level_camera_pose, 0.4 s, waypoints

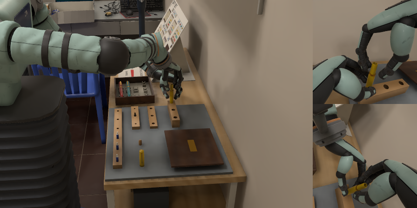R 53 557 1134, 0 100 -2, 78 2 62, 19, tips 13 23 104, 20 55 105, 5 55 105. L 53 595 1140, 7 57 -82, -100 0 -9, 17, tips 12 -25 104, 20 -55 106, 6 -54 106. Base. Camera 661, 0 48 88, 100 0 0
R513639534500600498578502562019t500500500i500500500m500500500 L513649535507557418400500491017t500500500i500500500m500500500 B500500500

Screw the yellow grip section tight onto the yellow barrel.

R514641533501600499507501600020t500499500i501500500 L513649535507557418400500491018i499500499m499500499
